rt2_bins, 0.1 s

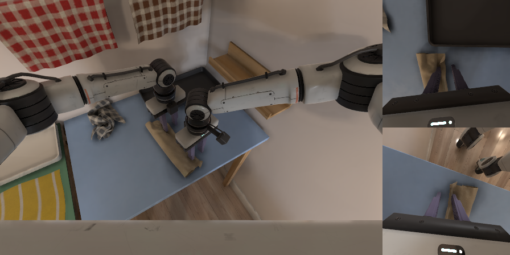R 412 -17 14, 0 1 -100, -64 76 1, 34. L 534 86 13, 2 2 -100, 63 -78 0, 35. Base. Head 0 56. Camera 141 0 575, 56 0 -83, 0 -100 0

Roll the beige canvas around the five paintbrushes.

0 128 128 128 128 128 128 187 128 128 128 128 128 128 187 128 128 128 128 128
